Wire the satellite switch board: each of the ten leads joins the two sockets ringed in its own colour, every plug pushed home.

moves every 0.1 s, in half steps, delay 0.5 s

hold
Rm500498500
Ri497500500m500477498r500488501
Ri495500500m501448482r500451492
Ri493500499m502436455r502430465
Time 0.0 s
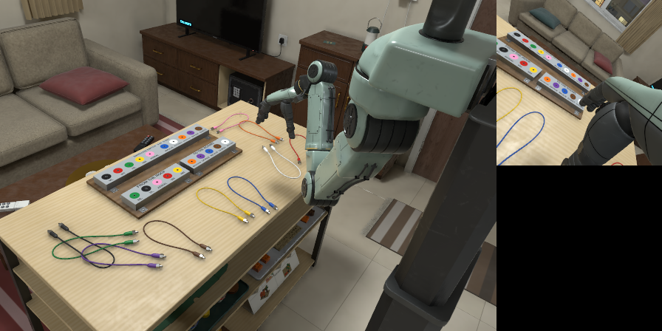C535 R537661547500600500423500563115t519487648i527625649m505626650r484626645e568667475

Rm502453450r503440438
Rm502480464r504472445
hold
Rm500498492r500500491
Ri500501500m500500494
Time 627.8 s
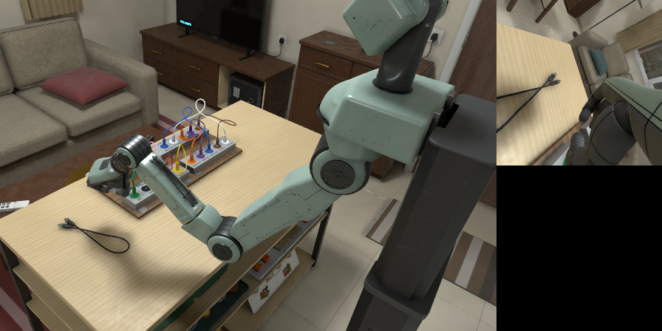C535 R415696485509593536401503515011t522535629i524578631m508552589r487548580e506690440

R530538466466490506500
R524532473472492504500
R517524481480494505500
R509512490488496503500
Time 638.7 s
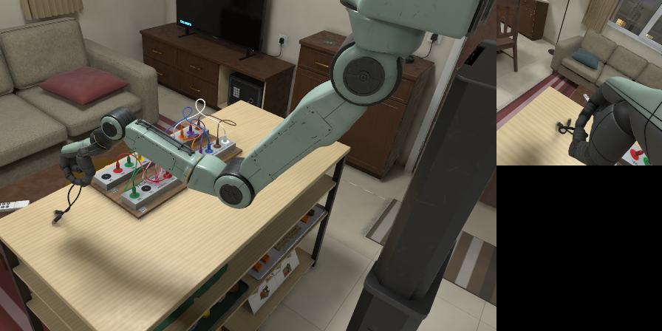C535 R392676473486598485416496554000t522545628i525562631m508553578r487551569e508641439

R600478472496534496500
R604492470496532496500
R606502472496530494500
R606512474496530494500
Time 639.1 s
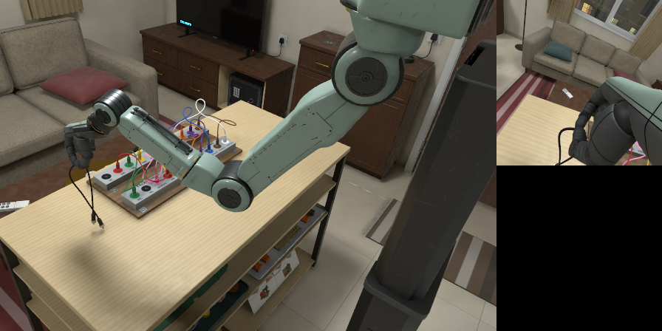C535 R399660472482598490435496576000t522545628i525561631m508554576r487551568e507640436

R603520478494530494500
R594538495494532494500
R583556517496534492500
R568568540498530492500
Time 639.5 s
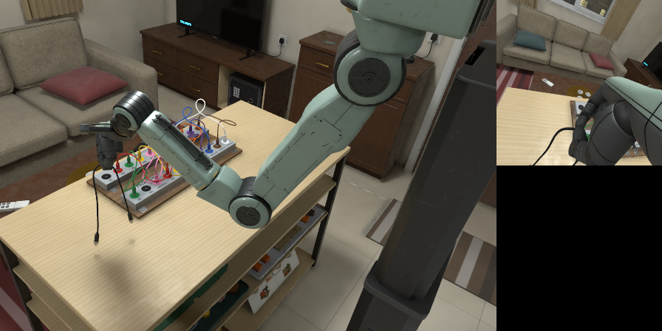C535 R420656466480598492457498590000t522545628i525561631m508554576r487551567e517647430

R555570559500528492500
R550562573502524494500t500505498i501494496
R550552577504522496500t501506498i502493496
R554548579506520498500
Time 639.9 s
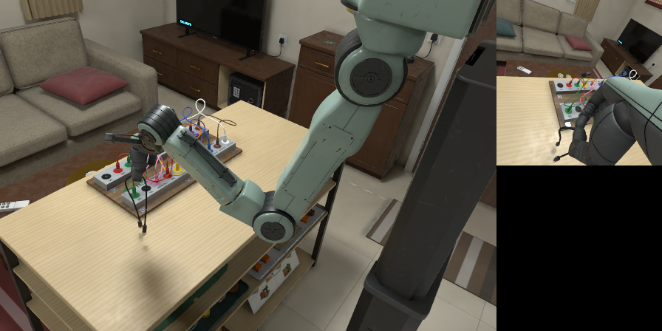C535 R441661463481598494480502598000t522545628i525561631m508554576r487551567e531652425

R556546579506518498500
R554546579506516498500t500506497i500493495
R552550577508514496500
R548560573508512496500
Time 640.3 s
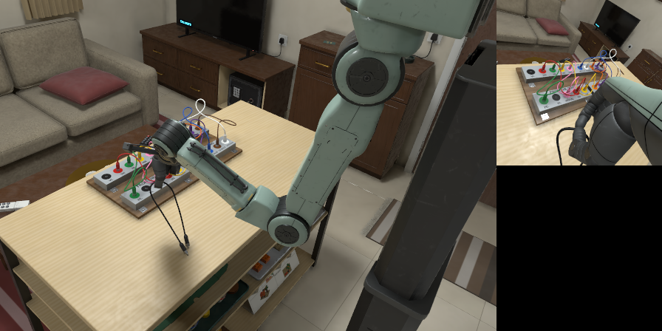C535 R454675477484599498501502600000t522545628i525561631m508554576r487551567e541655425

R544570567506510498500
R541578558504510498500
R535584552502508498500
R529588546502506498500
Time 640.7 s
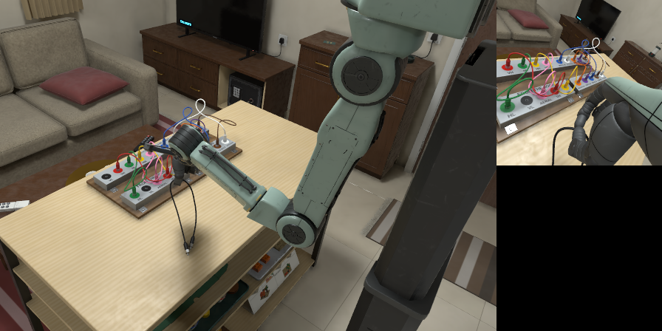C535 R465685495485599504514499599000t523545629i526561631m508554576r487551567e547656426

R526586540502504500500
R520574529
R517560523
R513550517
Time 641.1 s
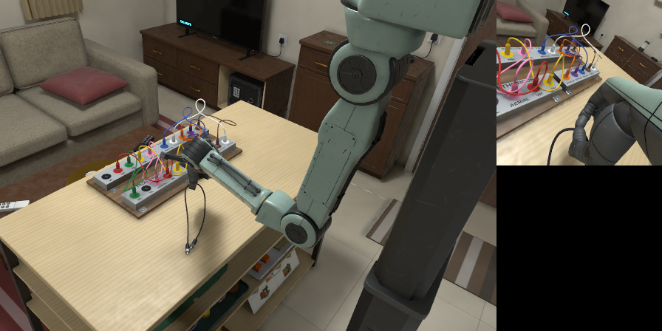C535 R475701510488599507522496597000t522545629i525561631m508554576r487551567e550656426

R511542513500500500500
R506524508
Rt501505498
Ri501494496
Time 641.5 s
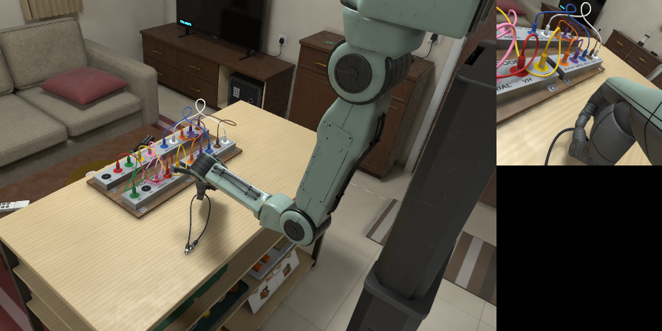C535 R480719518488599508525495597000t522545629i525561631m508554576r487551567e550656428

Rt500503499i501496497m500499501r500500501
Rm500499503r500499502
Rm500499504r500499503
R500500502500492500500r500499503
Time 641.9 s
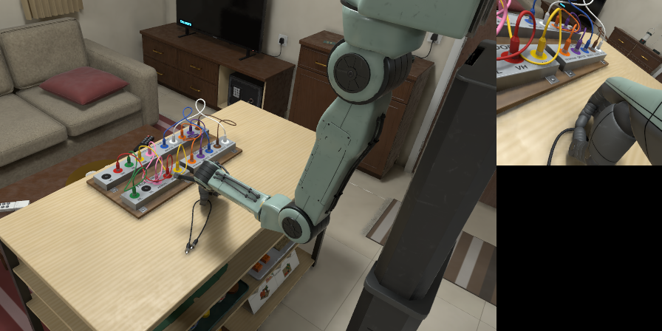C535 R482726520488599508525495597000t522545629i525561631m508554576r487551567e549656429

R500500504500484500500m500500502
R500500506500474500500
R498500508500468500500m500500501
R497500510500466500500i501495497
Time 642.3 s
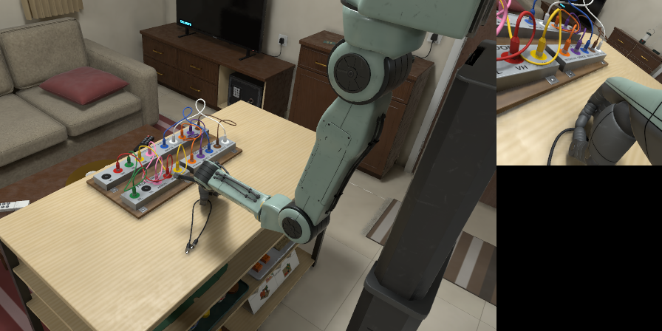C535 R482726520488599508525495597000t522545629i525562631m508553577r487551569e549656429

R497500510500464500500t500504498
R498500508500464502500i501494496m500500498r500501499
R498498508500466502500t500505498m500501497r500501498
R498498508500466500500i502493495r500501497
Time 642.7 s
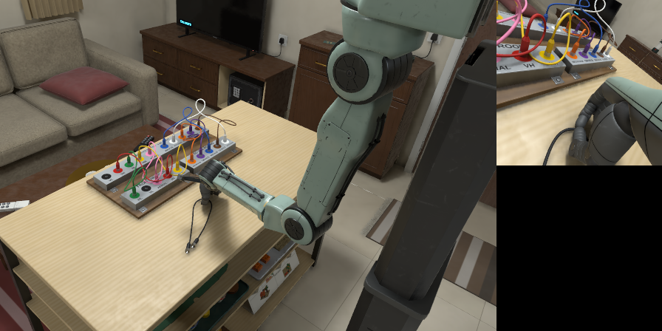C535 R482726521487599506510495599000t522545629i525562631m508553580r487550571e551656428

R495500510502466500500t501506497i502492495m500501498
R497502510500466500500m500500498
R498500508500466500500
R498498508500466502500
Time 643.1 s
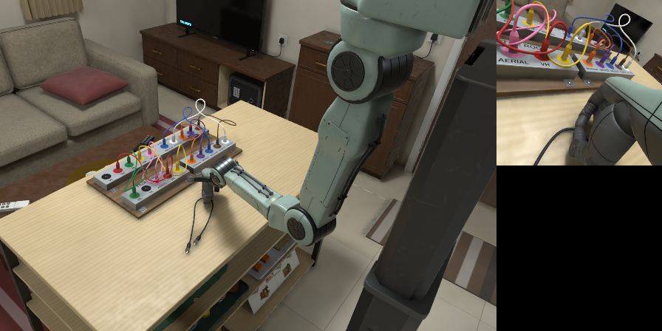C535 R481726523486599502483496598000t522545629i525562631m508553579r487551571e553656427

R498500508500464500500
R497500510500464500500r500501499
R495498510500464500500
R496500508500464500500
